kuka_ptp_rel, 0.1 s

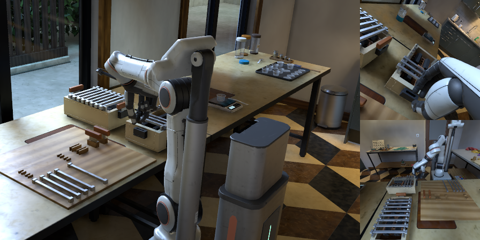R joints 25 2 96 -62 82 54, 499 -336 149, 0 -3 -100, -4 -100 3, 15, tips 21 49 177, 34 84 178, 9 85 178, -14 56 91, -31 57 82. Torso joints 237. Base. Camera -575 1061 867, 49 -79 -38, -83 -55 8

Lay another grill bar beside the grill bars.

PTP_REL {A1 -2.54, A2 -1.46, A3 2.02, A4 -0.32, A5 1.08, A6 1.57}
GRIP(14.4)
SET_little({little_x 0.7, little_y -0.8, little_z 2.1})
